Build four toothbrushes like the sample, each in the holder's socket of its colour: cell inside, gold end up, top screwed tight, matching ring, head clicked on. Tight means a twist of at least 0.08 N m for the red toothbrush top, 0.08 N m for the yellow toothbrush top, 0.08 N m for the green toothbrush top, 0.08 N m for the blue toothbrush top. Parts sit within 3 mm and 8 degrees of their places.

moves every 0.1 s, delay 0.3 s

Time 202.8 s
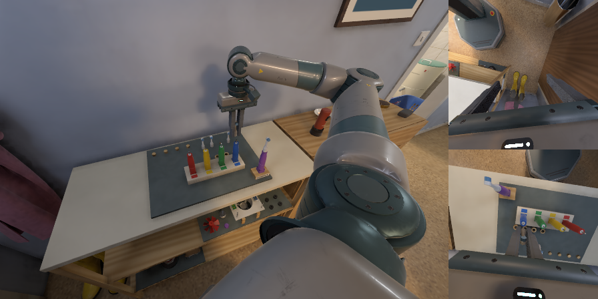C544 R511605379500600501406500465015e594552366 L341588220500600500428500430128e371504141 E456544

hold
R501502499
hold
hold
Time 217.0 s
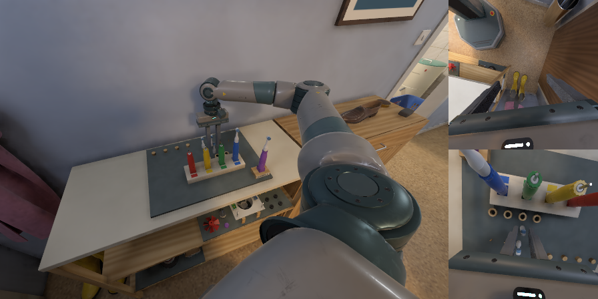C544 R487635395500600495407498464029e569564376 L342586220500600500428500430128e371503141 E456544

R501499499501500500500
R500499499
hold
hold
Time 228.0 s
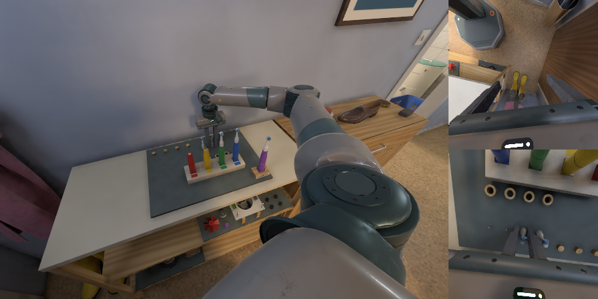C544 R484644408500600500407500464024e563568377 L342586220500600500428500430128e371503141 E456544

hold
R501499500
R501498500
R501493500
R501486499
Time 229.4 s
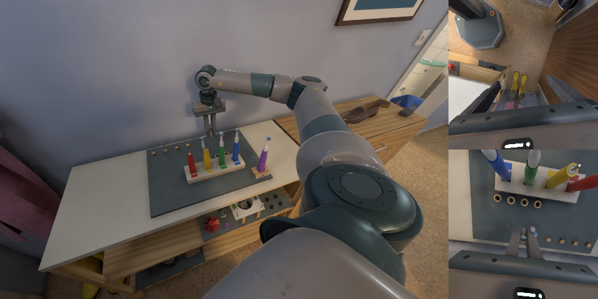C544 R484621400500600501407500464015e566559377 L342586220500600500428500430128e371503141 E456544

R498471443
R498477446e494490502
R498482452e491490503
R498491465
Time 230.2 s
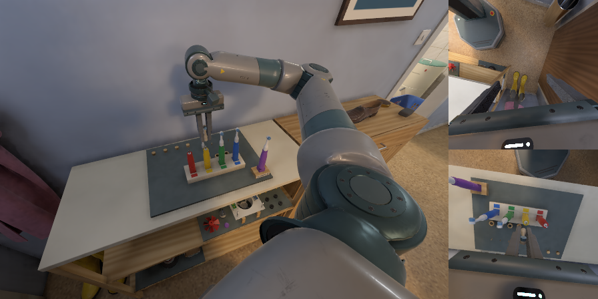C544 R482602368500600501406500465015e565552378 L342585220500600500428500430128e372503141 E456544

R501503499
hold
R501501500
hold
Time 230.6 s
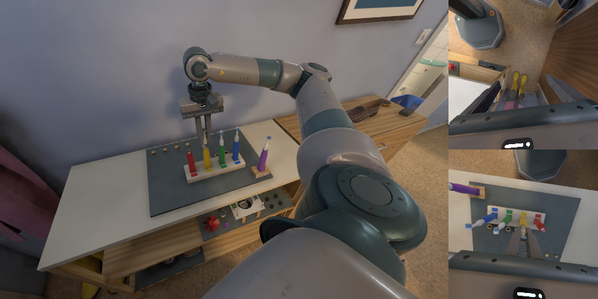C544 R482603366500600500406500465015e565552378 L341585220500600500428500430128e372503141 E456544

hold
hold
R501502499
R502504499
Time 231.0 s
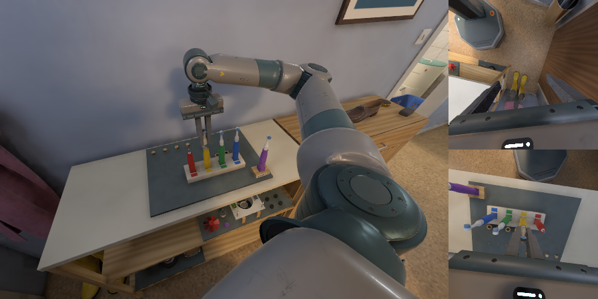C544 R482604366500600500406500465015e565552378 L341585220500600500428500430128e372503141 E456544

R502505499
R502505500
R501504500
R501504499
R500504499
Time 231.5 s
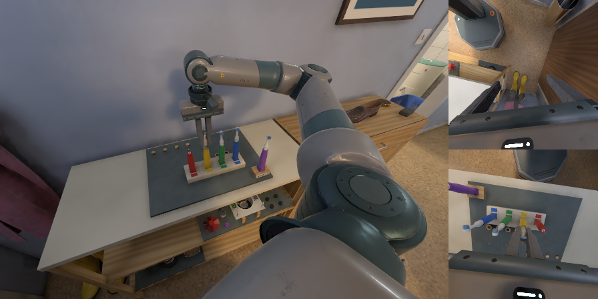C544 R482605366500600500406500465015e565553378 L341585220500600500428500430128e372503141 E456544

R501504499
hold
hold
hold
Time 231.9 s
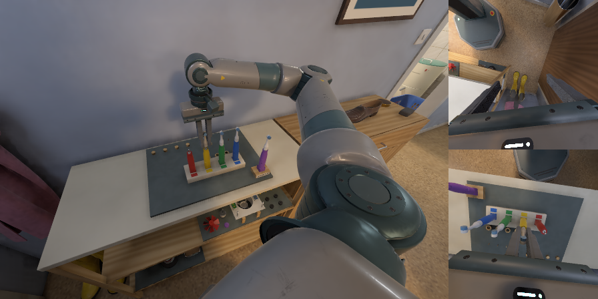C544 R482607366500600500406500465015e565554378 L341585220500600500428500430128e372503141 E456544

R501504500
R501508499
R501511499
R501512499
R501511500
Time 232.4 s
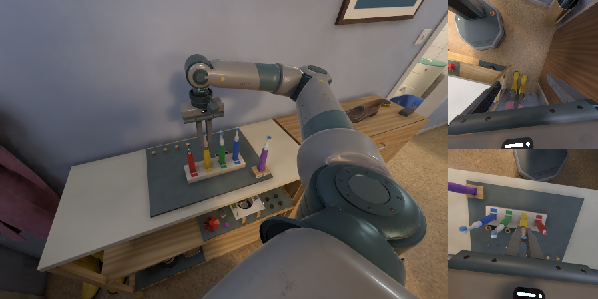C544 R482607367500600500406500465015e566554378 L341585220500600500428500430128e372503141 E456544

R501511500
R501505500
R502500500
R502497500
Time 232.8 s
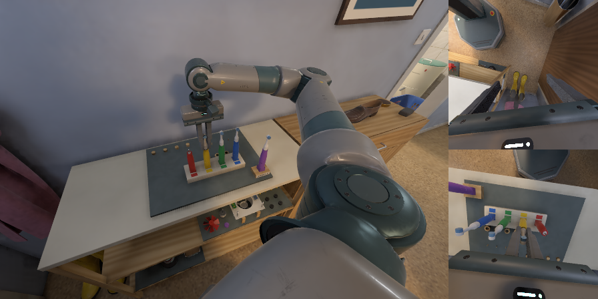C544 R482610367499600500406500465015e565556378 L341585220500600500428500430128e371503142 E456544

R502494500
R501493499
hold
hold
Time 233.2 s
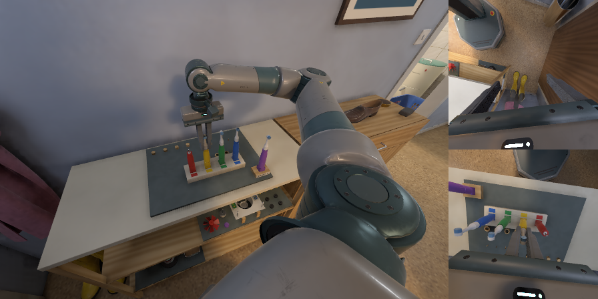C544 R482610367500600500406500465015e566555378 L341585220500600500428500430128e372503141 E456544

hold
hold
hold
hold
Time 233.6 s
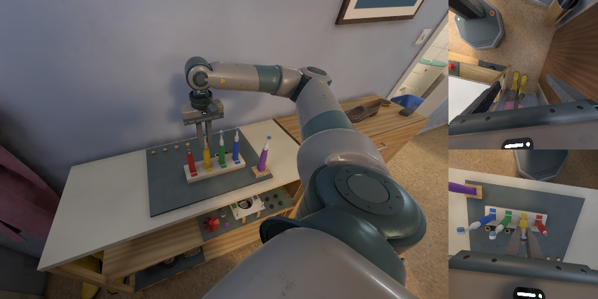C544 R482608366500600500406500465015e565555378 L341585220500600500428500430128e372503141 E456544

R501502499
R501505499500500500514
R501505500
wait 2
R501499499
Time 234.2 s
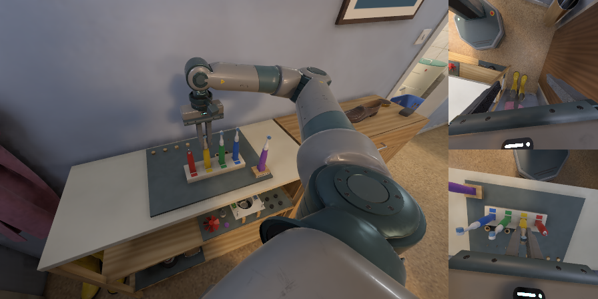C544 R482610366500600500406500465029e565555378 L341585220500600500428500430128e372503141 E456544

R501493499
R501485499
R501470499
R501458500
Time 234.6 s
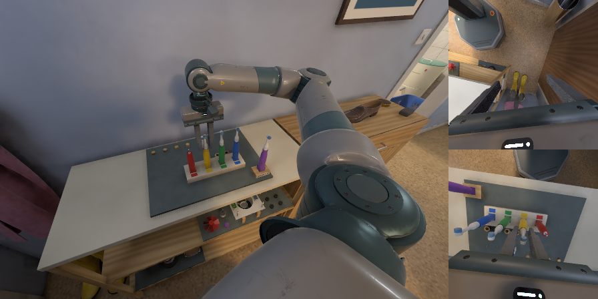C544 R482610366500600500406500465029e565555378 L341585220500600500428500430128e372503141 E456544

R500452502
R499456507e491480502 Le499499503
R497472517
R494491528
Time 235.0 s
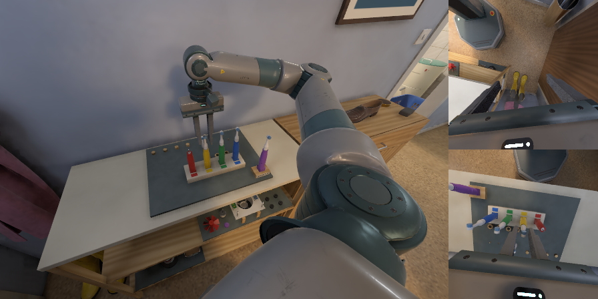C544 R482598367500600500406500465029e564551378 L341585220500600500428500430128e372503141 E456544

R492512538
R491527545
R491538547
R491544546
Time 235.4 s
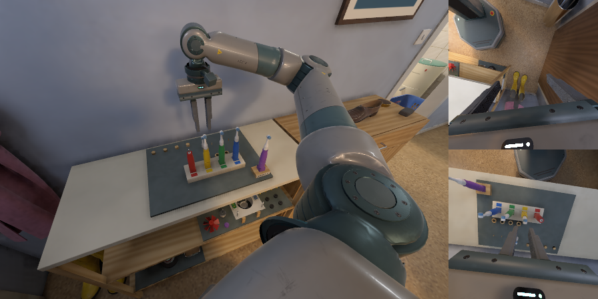C544 R480592375500600500406500465029e562548379 L341585220500600500428500430128e372503141 E456544

R491547543
R491547541
R492545537
R494540532
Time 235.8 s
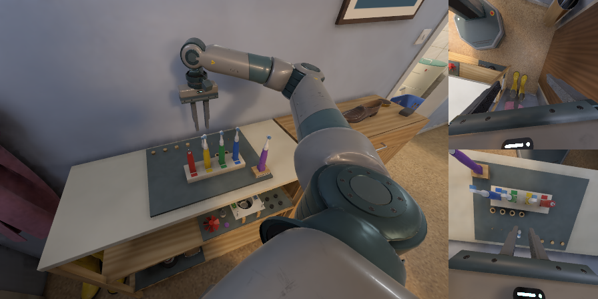C544 R477606390500600499406500465029e559554379 L342585220500600500428500430128e372503141 E456544

R496532522
R497523514
R499514507
R500507503
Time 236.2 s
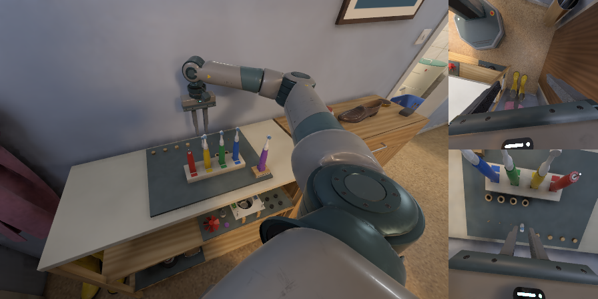C544 R474620402500600499406500465029e556560379 L342585219500600500428500430128e372503141 E456544

hold
hold
hold
R501506499
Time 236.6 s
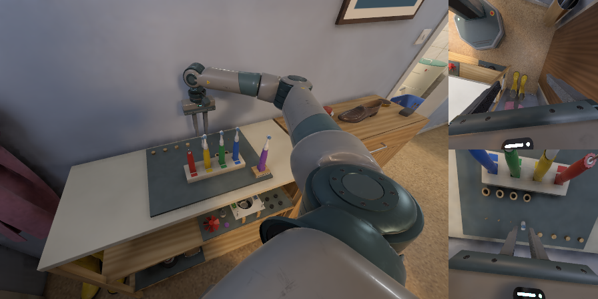C544 R474624404500600500406500465029e555562379 L342585219500600500428500430128e372503141 E456544

R501514499500499500500e498503500
R501529499
R501539499
R501541499
R500535499
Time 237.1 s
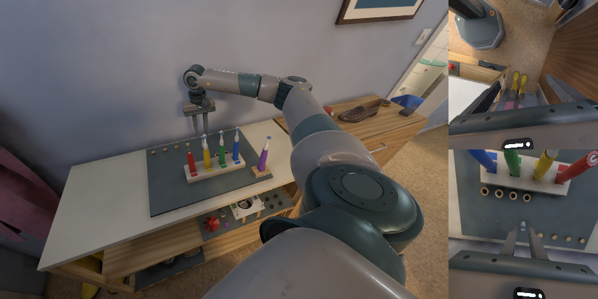C544 R474627404500600500406500465029e555563379 L342585220500600500428500430128e372503141 E456544

R500523499
R501513499
R501505500
hold
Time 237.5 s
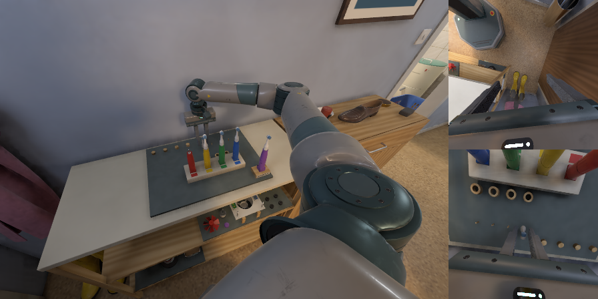C544 R473641404500600500407500464029e555568378 L342585219500600500428500430128e372503141 E456544

hold
R500499499500500500471
hold
hold
